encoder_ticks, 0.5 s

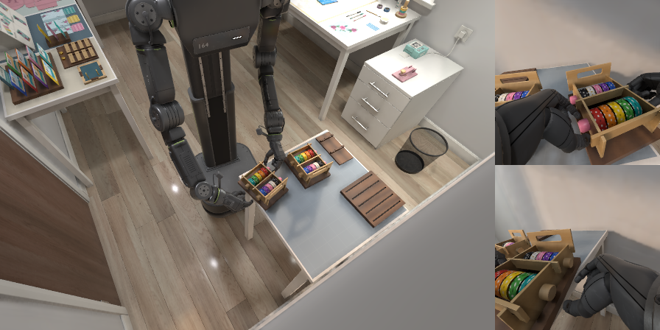R joints 22 9 -25 37 98 -47 -47, 478 -55 14, -25 72 -64, 94 33 0, 21, tips 13 16 105, 13 62 105, 5 36 63, -8 34 56, -17 33 50. L joints -18 3 -15 94 0 -27 47, 401 77 43, 20 -53 -82, -94 -35 -1, 18, tips 12 -18 104, 13 -61 105, 5 -37 62, -8 -34 56, -18 -33 50. Torso joints 918. Base. Camera 903 -245 986, -49 22 -84, 39 92 1
2298,2149,1766,2468,3168,1516,1513,21,13,16,105,13,62,105,5,36,63,-8,34,56,-17,33,50,1847,2087,1879,3121,2051,1740,2580,18,12,-18,104,13,-61,105,5,-37,62,-8,-34,56,-18,-33,50,918,0,0,2048

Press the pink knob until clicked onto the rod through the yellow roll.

2297,2150,1766,2470,3168,1516,1514,20,13,17,105,13,62,105,5,36,63,-8,34,56,-18,33,50,1849,2084,1879,3117,2049,1741,2579,6,12,-25,104,13,-52,105,5,-37,62,-8,-34,56,-18,-33,51,918,0,0,2048
